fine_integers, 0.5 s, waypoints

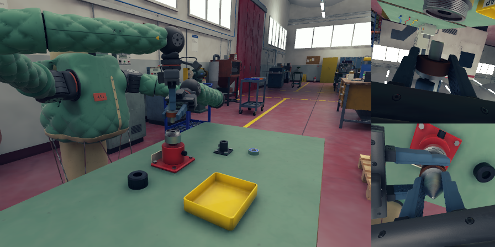R 695 -131 213, 0 1 -100, 62 -78 0, 25. L 695 -137 181, 23 -91 -34, 97 25 0, 41. Base. Camera 1147 -707 337, -55 80 -25, 82 57 -1
69470,-13105,21306,-29637,-10288,-78,2516,69471,-13684,18117,12372,15953,-8686,4091,0,0,0

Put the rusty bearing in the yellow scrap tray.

69416,-13067,22464,-30683,6686,21,1213,69512,-13599,18105,12296,15995,-8650,2824,-2,-5,0
